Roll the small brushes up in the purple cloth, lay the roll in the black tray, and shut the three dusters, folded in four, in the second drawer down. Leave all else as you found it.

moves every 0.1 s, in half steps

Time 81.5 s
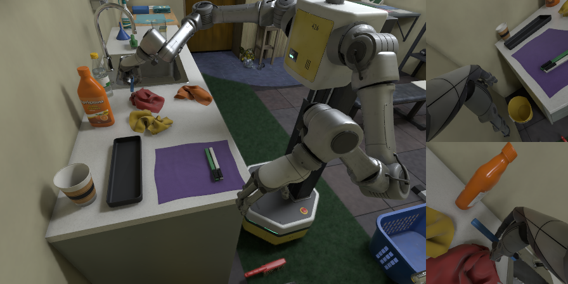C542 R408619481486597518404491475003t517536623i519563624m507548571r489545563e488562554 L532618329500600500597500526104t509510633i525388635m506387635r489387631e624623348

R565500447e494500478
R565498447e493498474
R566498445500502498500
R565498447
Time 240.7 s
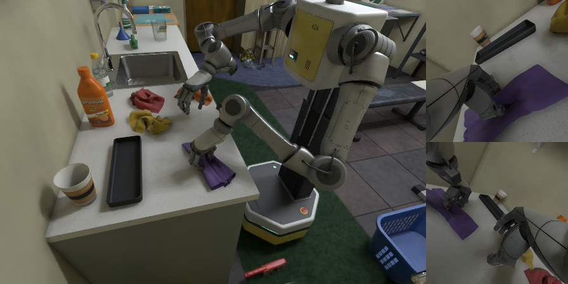C542 R481620435486598485430479431060t512513634i525589636m506589635r488589631e491584548 L491642383500600500588500548024t515471634i525430635m506432636r489430631e587628360

Lt501495500i500505500m500506500r500504500
Lt501494500i500505500m500507499r500505500
Lt500497500i500505500m500508499r500505500
Lt501497499i500506500m500503499r500505500
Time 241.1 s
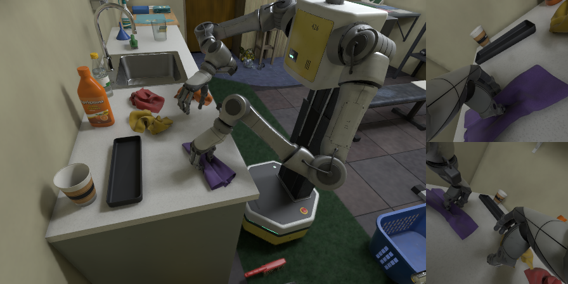C542 R481620435486598485430479431060t512513634i525589636m506589635r488589631e491584548 L491642383500600500588500548022t515472636i525434636m507434637r489435632e587628360

Li500507500r500506500
Li500508499r500506500
Li500509499m500501499r500507499
Lt501493499i499505498m500502499r500507499
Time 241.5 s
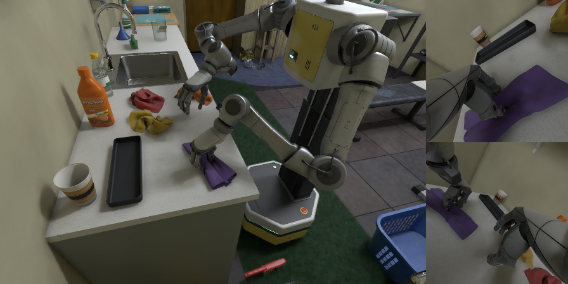C542 R481620435486598485430479431060t512513634i525589636m506589635r488589631e491584548 L491642383500600500588500548022t514475635i526437637m507436636r489439633e587628360

Lt502487498i498507498m500503499r500504498
Lt502482496i498509496m500504498r500505498
Lt502480496i498510497m500504499r500505498
Lt502481496i498511496r500504498
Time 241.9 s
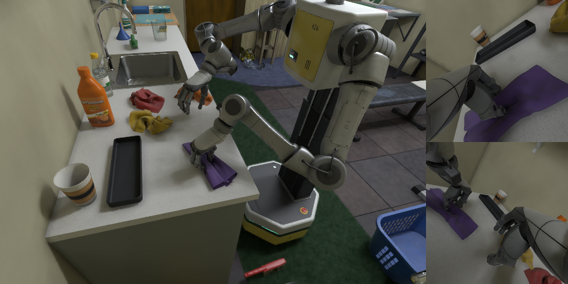C542 R481620435486598485430479431060t512513634i525589636m506589635r488589631e491584548 L491642383500600500588500548021t514475635i526438637m507438635r488439633e587628360

Lt502481496
Lt502480495
Lt502480495
Lt502480495
Lt502480495
